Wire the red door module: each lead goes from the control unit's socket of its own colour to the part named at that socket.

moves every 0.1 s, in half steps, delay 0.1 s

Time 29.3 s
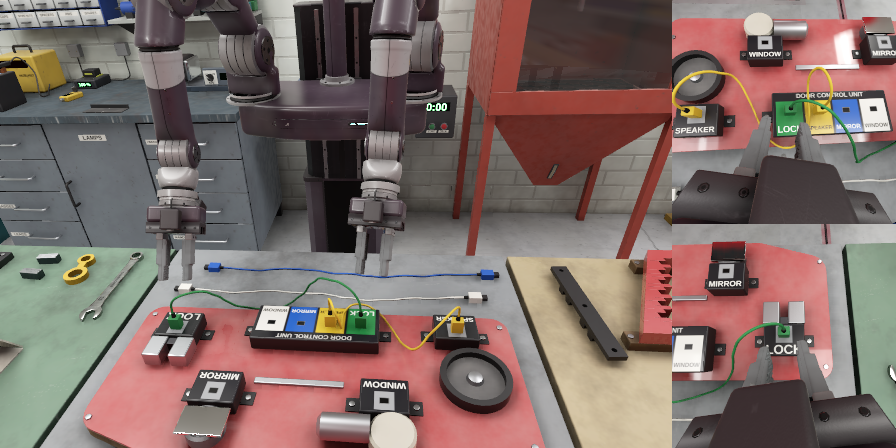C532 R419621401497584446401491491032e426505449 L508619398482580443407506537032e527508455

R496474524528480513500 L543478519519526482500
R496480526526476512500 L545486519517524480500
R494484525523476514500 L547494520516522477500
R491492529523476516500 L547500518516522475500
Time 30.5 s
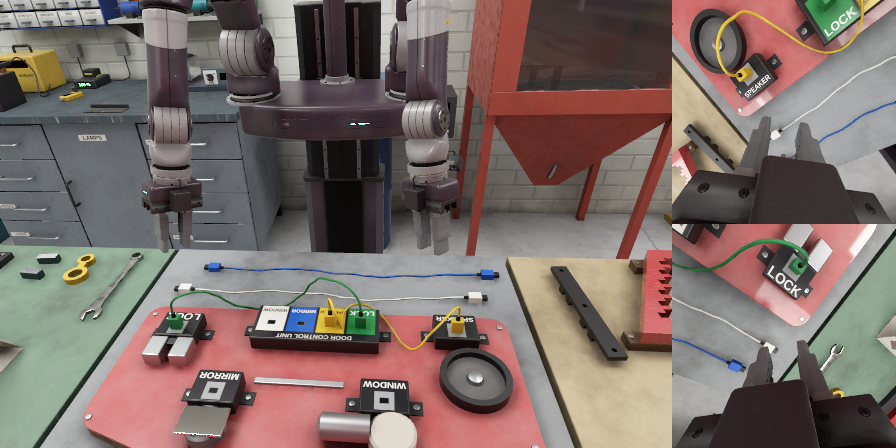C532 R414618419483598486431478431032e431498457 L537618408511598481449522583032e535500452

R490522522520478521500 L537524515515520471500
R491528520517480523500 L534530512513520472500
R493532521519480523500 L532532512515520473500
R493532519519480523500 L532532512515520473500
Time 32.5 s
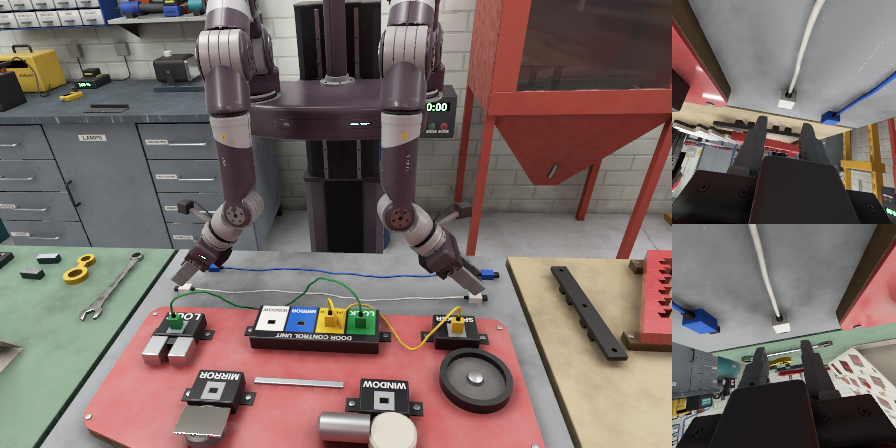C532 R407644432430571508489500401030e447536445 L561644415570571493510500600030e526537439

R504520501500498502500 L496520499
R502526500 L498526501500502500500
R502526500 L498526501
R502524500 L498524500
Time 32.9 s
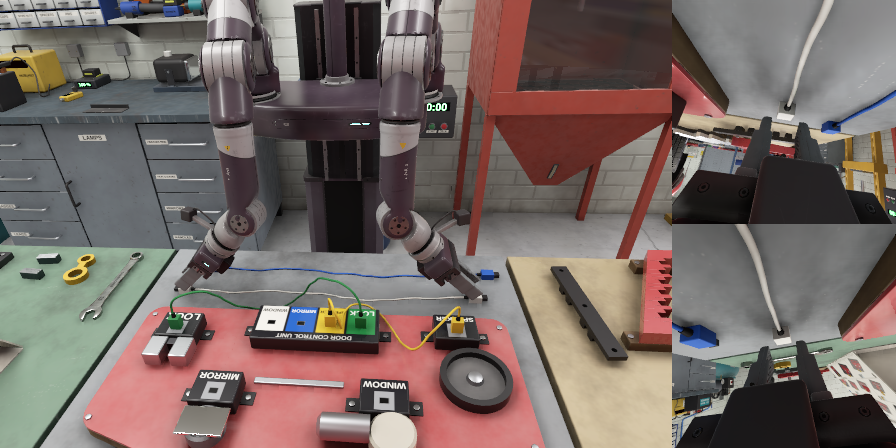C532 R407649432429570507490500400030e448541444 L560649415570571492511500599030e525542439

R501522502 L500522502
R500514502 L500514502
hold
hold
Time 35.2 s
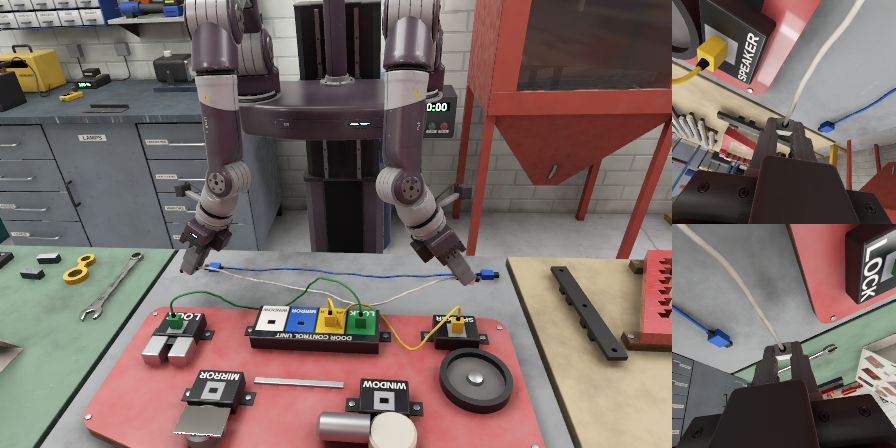C532 R417634426455589502463483409019e444516451 L550629403552585497477518596019e528518440

R531456481479520474500 L466446463485472521500
R531456483481520475500 L466454461485474521500
R531456483481522475500 L466464461484476523500
R531458481481522475500 L465476458484478525500
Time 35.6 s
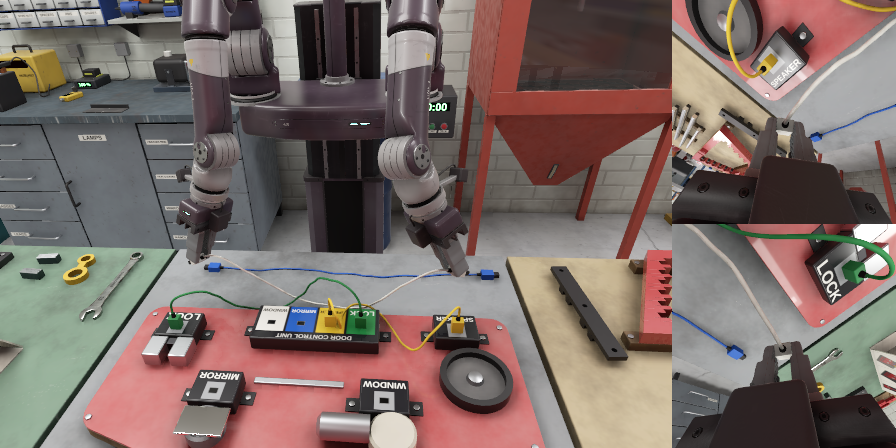C532 R424624422472596493446478419019e442504456 L542619395538592496454523586019e529511440

R534464479481520475500 L465488458483480527500
R537472476481522475500 L465496458483480527500
R542480473483524475500 L463500456483480527500
R546490472485526476500 L463500458481482526500
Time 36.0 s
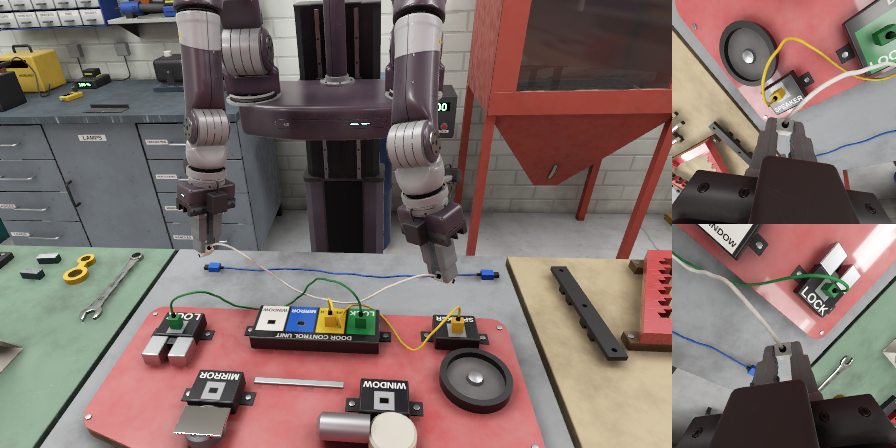C532 R431617417487598483429479433019e441497457 L533616385520597489436522574019e530510438

R548498471487528476500 L463498458481482526500
R548500471487528476500 L463498458483480527500
R550500471487526478500 L463500456483480529500
R550500471487526478500 L463498456481480528500
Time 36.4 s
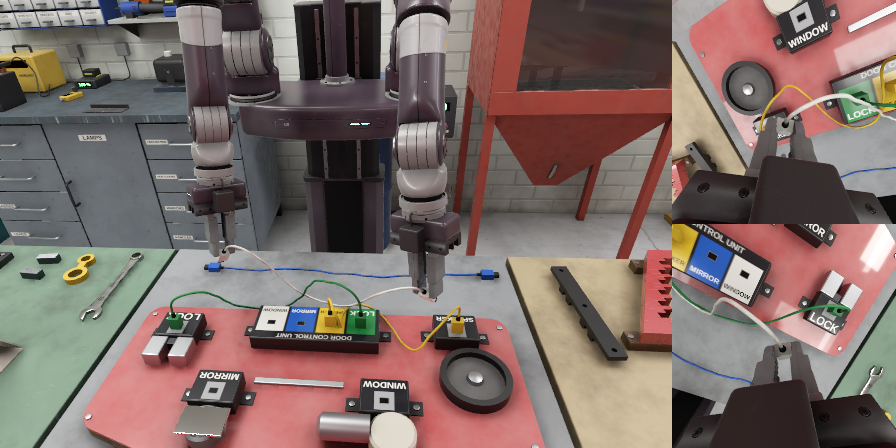C532 R442616409499597474413487452019e443496450 L525616375503598479422516561019e531512437

R550500473485526476500 L465498458481482526500
R548504473483526477500 L465502458480480524500
R544508474481526483500 L467506459478480521500
R537514474478526488500 L469512459477478517500
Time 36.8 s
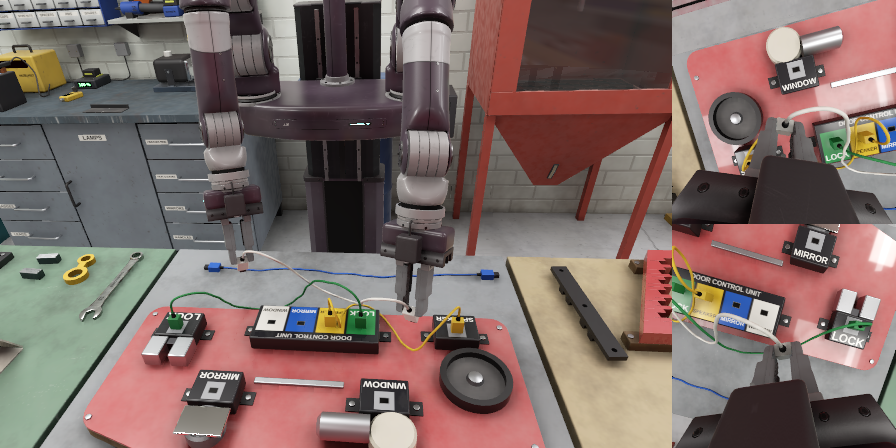C532 R452617402508592463404496472019e448498446 L517617365489593464411507546019e531515435

R533520475475526492500 L471518460476476513500
R528524476473526493500 L472526462474476512500
R524526477472526495500 L476528463473476510500
R521534482474524498500 L478534470475476508500
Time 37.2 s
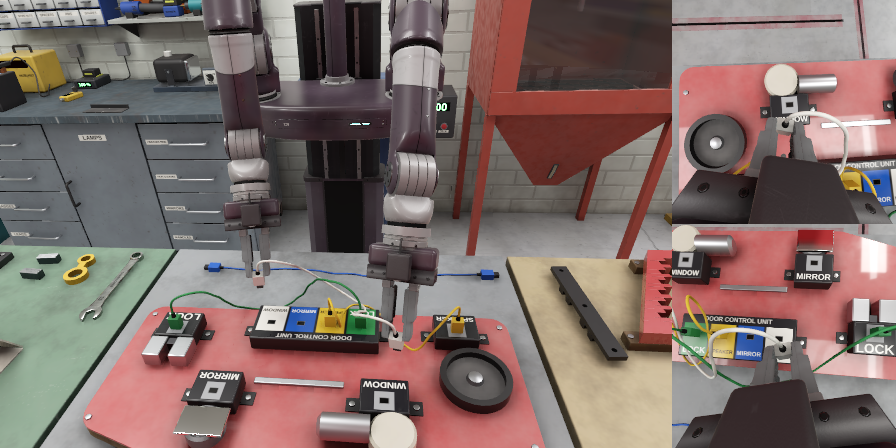C532 R459622396503583445400498492019e456507443 L511622356488584446404504528019e527523433

R517540488476522498500 L481538475477478509500
R510538492480518497500 L487538485480482507500
R507534496484514498500 L493534494485488504500
R504520501 L496520501491494502500
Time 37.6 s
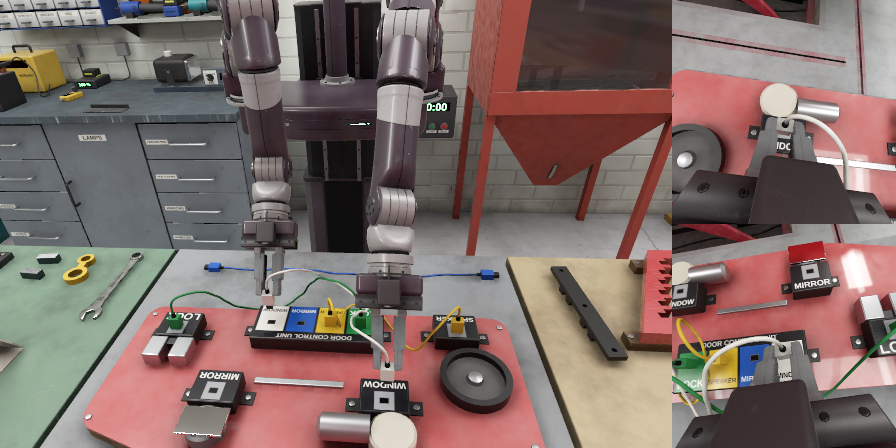C532 R461630393495573432400500508019e463520440 L508630350493573433401501512019e523534431

R501506504496502499500 L498506501
hold
hold
hold
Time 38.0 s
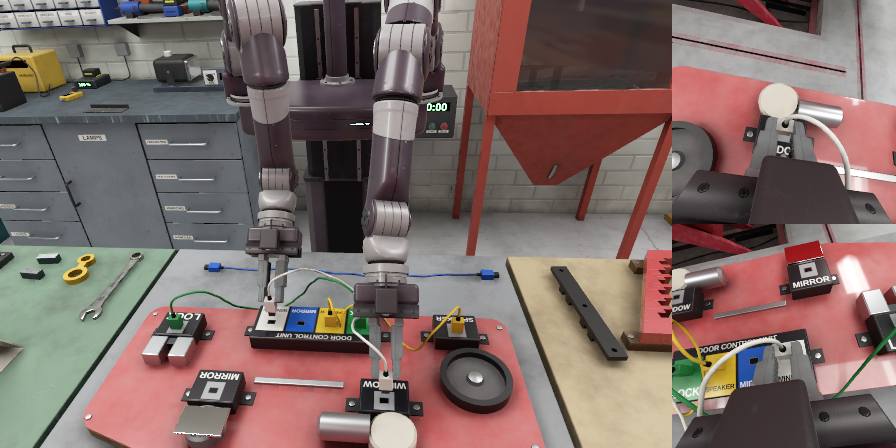C532 R462632393493571430400501510019e464521440 L507632350493572431401501511019e523535431

R498504500 L498502500
R498510500 L498508500498500500500
R496510499 L498510500
R496510499502502500500 L498512500498502501500
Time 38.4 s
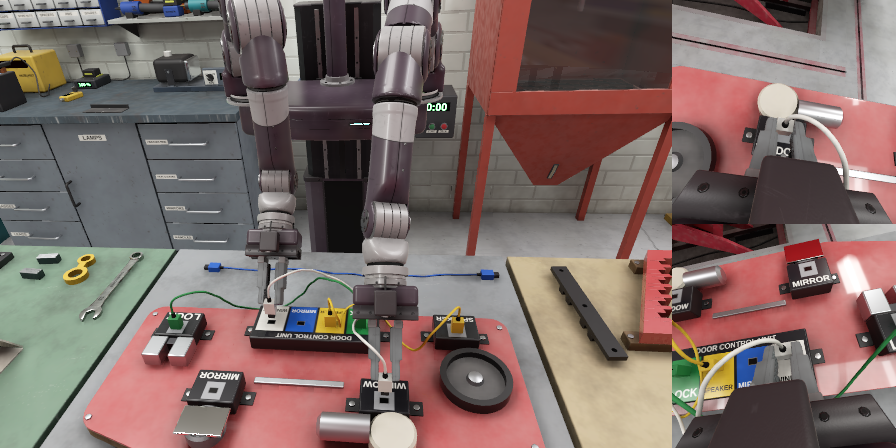C532 R462633393493571430400501510019e463523439 L507633350493571430401501511019e523537431

R498512501 L498512500
R501512502 L500514502
R501516502 L500516502
R500522502 L500520500
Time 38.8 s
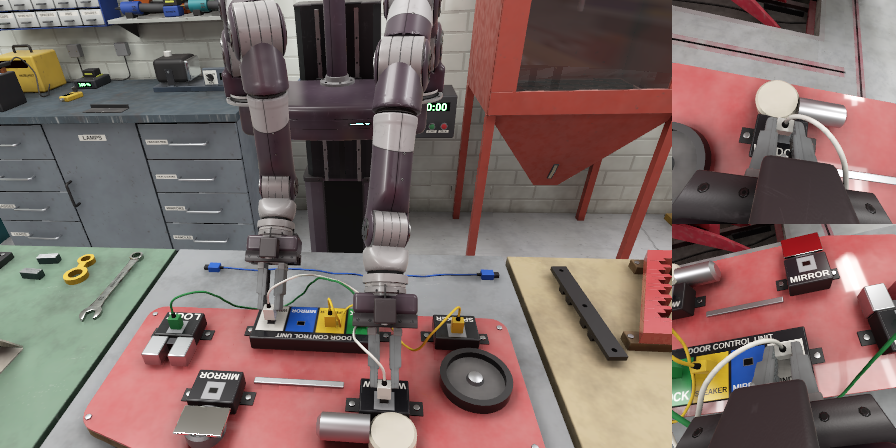C532 R461636392492572431401500511019e464526439 L507636349492570429401501511019e523540431

R500528500502498499500 L500530500502500499500
R500528500 L498532500504500499500
R498528500507500498500 L498532500
R500518500 L500522500
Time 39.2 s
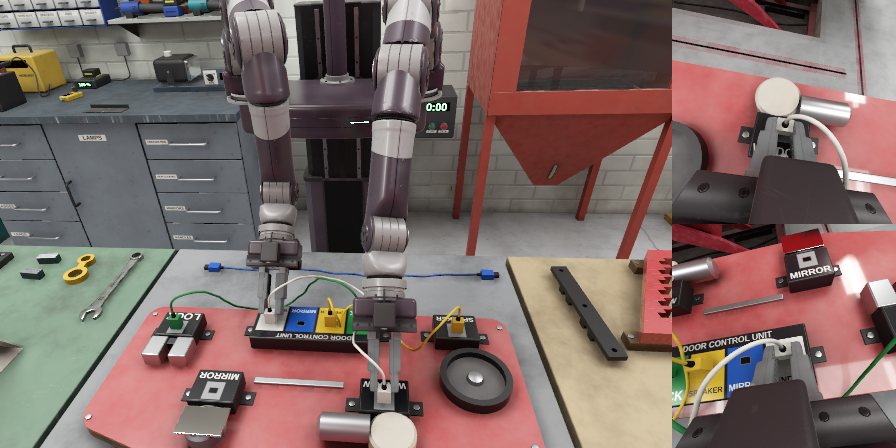C532 R461639392493570429401501510019e464529438 L507639349493570429401501511019e522544430

R500510500506500499500 L500510500
R500500502504500499500 L500500502504500501500
R500498502 L500496502502500500500
hold
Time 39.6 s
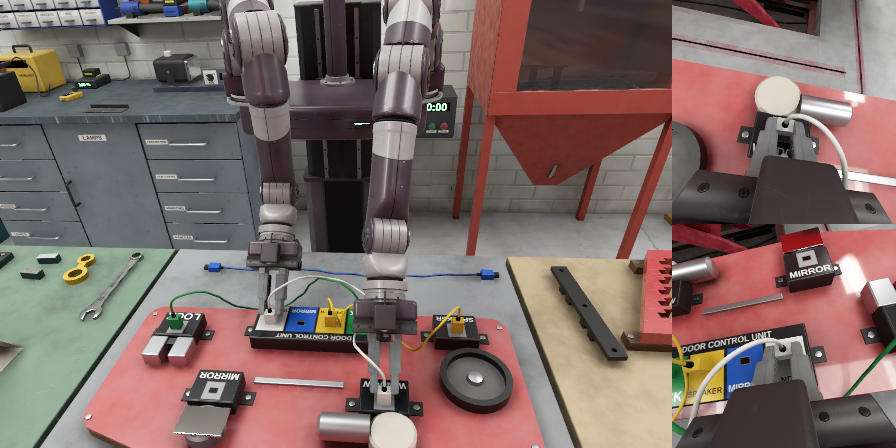C532 R461639392493571430401501511019e464528438 L507639349492570429401500511019e523542431

hold
hold
hold
hold
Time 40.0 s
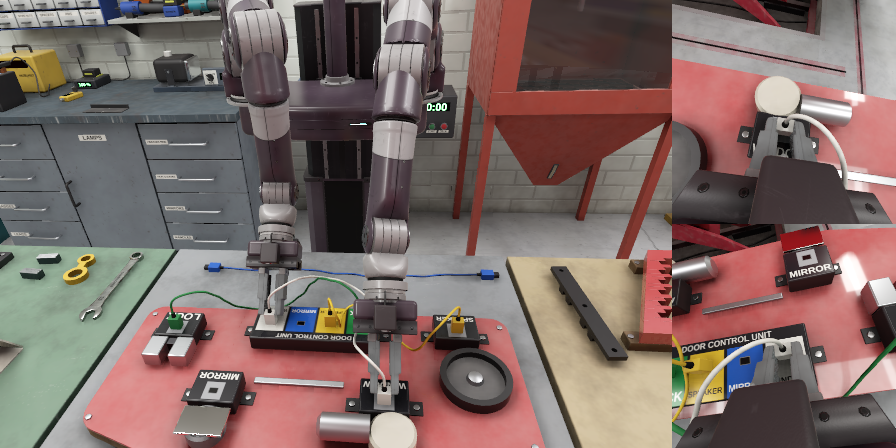C532 R461639392493572431401501511019e464528438 L507639349492571430401500511019e523542431

R499498504
L500494502
hold
hold
R499498504500500500513 L500494502498500500513
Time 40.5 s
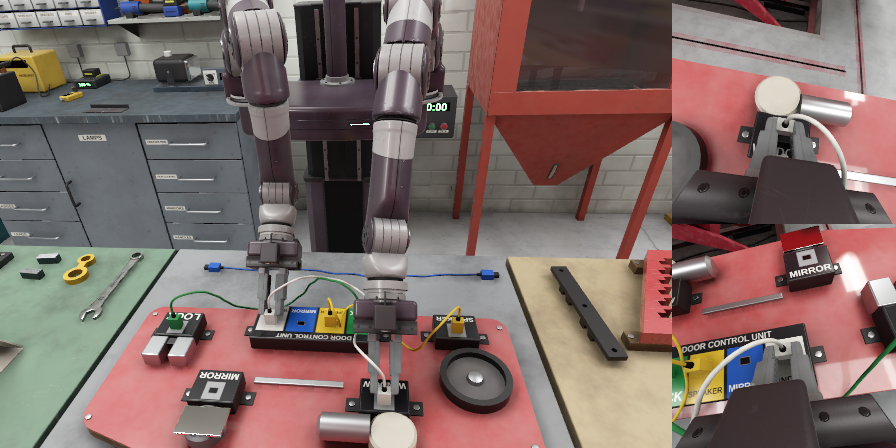C532 R461639392493572431401501511019e464528438 L507639349492571430401500511019e523542431

hold
hold
L499502504
R501492506 L500494510
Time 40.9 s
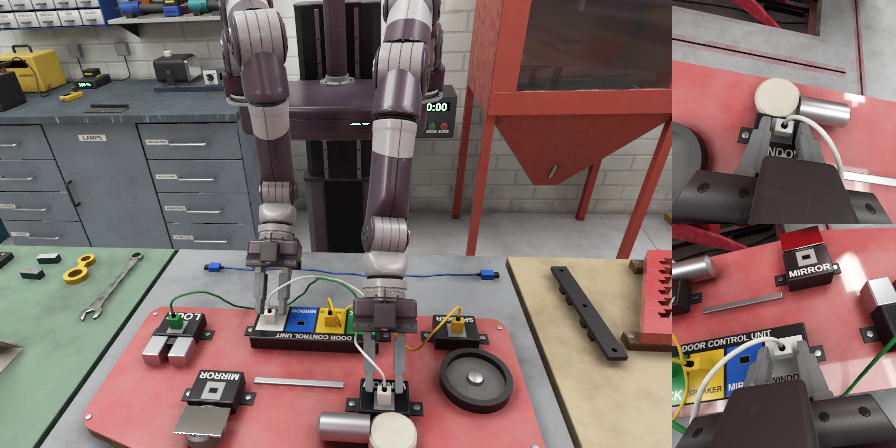C532 R461639393493572431401501511032e464528438 L507638349493570429401501511032e523542431

R501478521500498500500 L503478521
R501462531503496503500 L505462532503504497500
R498450534507494506500 L507450537506508491500
R494446532512490511500 L513446538511510488500
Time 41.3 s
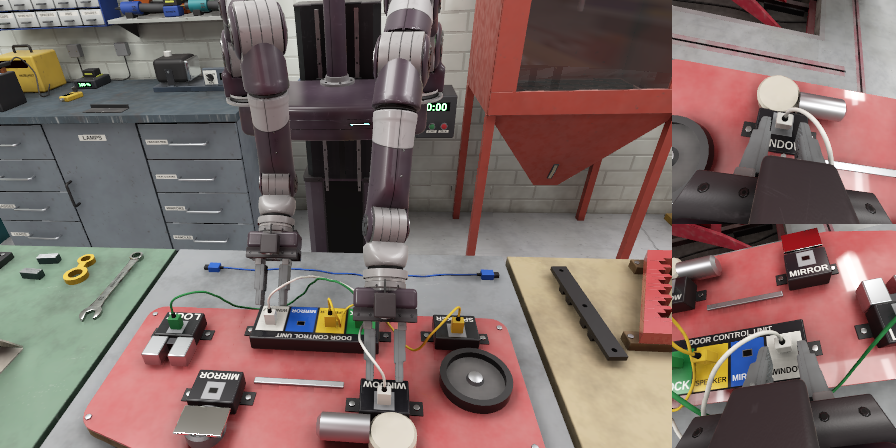C532 R461633397493573432400499508032e464519441 L508632354492572431401502513032e523532434

R489448528517484514500 L520448538516516483500
R484452525520480517500 L525452539517520480500
R479462528522480518500 L530462544518520478500
R476468531524480518500 L533468549520520476500
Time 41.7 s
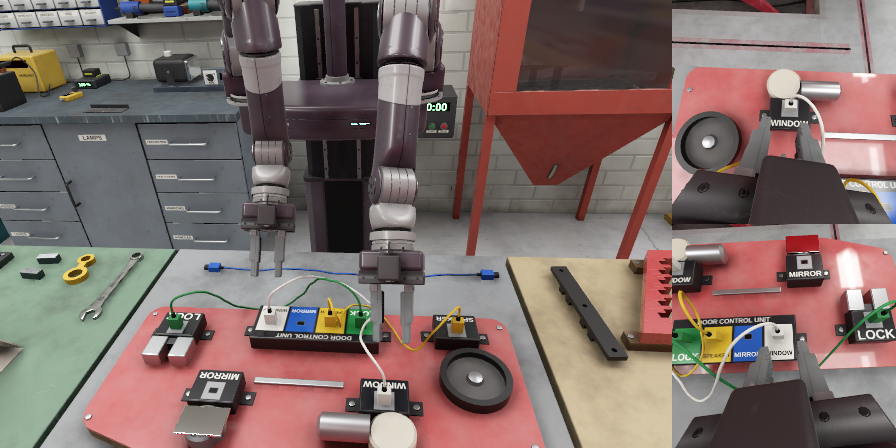C532 R458622403493581441401488495032e460505446 L512622362494579439404513526032e526516435

R475472533524480520500 L537472552520520476500
R473478537522478520500 L540478555520520476500
R472486538522478518500 L543486560520520478500
R470494540524480518500 L546494565520522478500
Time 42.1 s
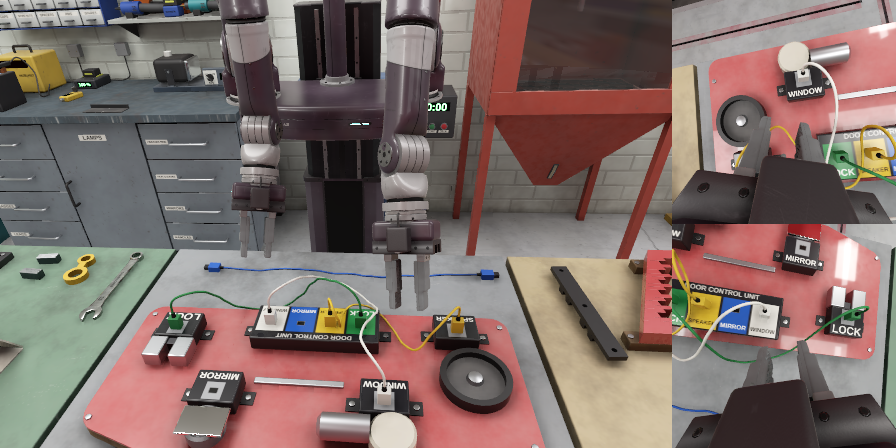C532 R453617411490589455406476476032e456496449 L521616373501588452413525543032e528503434

R469498542522480520500 L548500565520520476500
R467500543522480520500 L550504566520520476500
R467502543524480520500 L549504568520520476500
R467502543522480520500 L549502568520520476500
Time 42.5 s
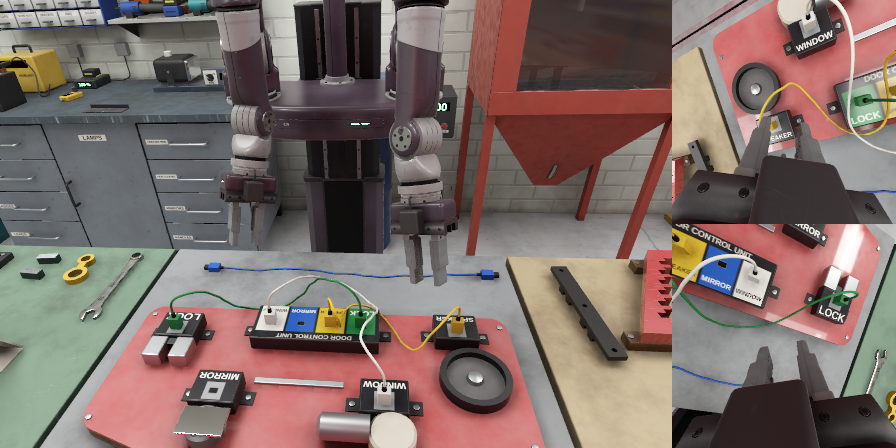C532 R446616420483593469415470456032e454493448 L532616386510593464427532560032e530497432

R467502543522480518500 L549502568520520476500
R467500543522480518500 L551504568520520476500
R467502541522480520500 L549504568520520476500
R468508539522478520500 L548510563520522476500
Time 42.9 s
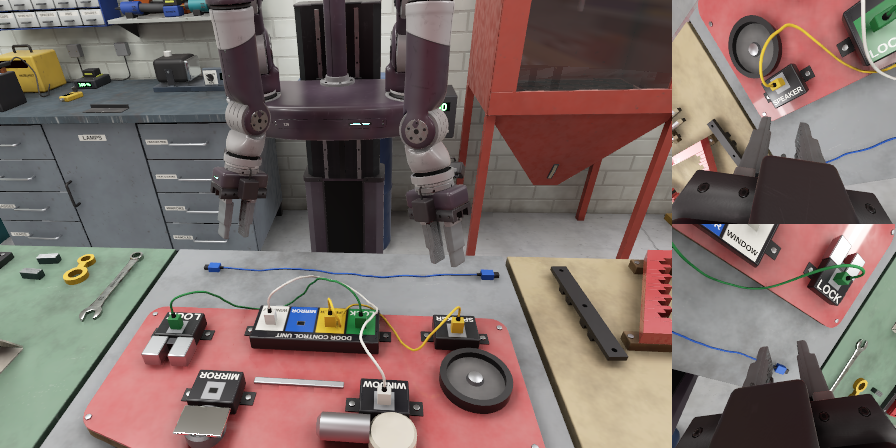C532 R439616429474595481428468439032e453493446 L543616400522594475443533575032e533494433

R470518538524478520500 L545518558520522476500
R471526534522480520500 L543528554518520476500
R474532533522480520500 L538534548518520476500
R474536531522478520500 L536538548520520476500
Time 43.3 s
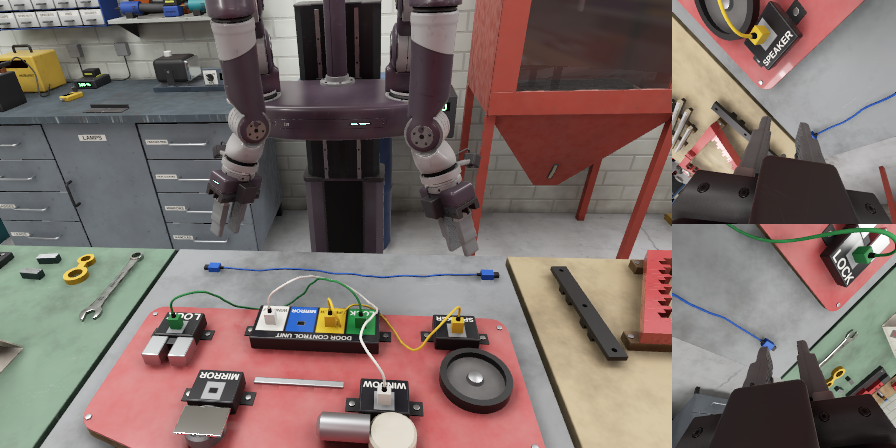C532 R432621436462592493444471423032e455500440 L553621411535592483462530587032e533500429

R476538529522478520500 L536538548520520478500
R476538529522480520500 L536536546518520478500
R476536531520480517500 L535536543518520478500
R476536529520480517500 L534536545518520476500
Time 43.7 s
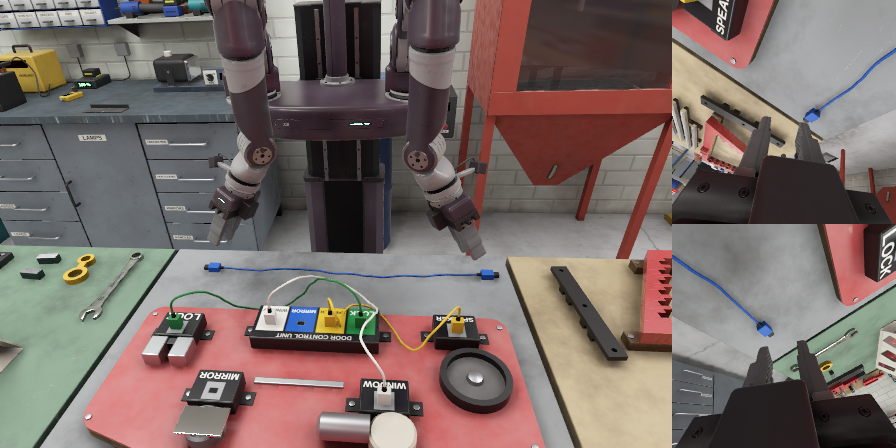C532 R427630443450586501461479410032e458512434 L561629421549587490481522596032e532511423

R476536529522480520500 L534536545518520476500
R477536525522478520508 L531536541518520478508
R480538522520478517500 L528538536518520478500
R483538520519482515500 L524536528517518480500
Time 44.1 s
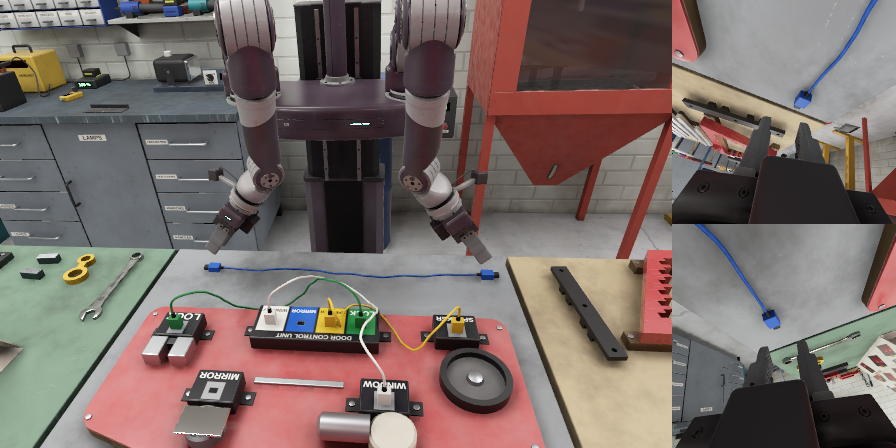C532 R422638448437577506479491403040e462528430 L568638430562578493500509600040e531527419

R488532516515486514500 L517532523514516483500
R491522510510488511500 L510522517509510488500
R496508507505494503500 L504508509503504495500
R499500504
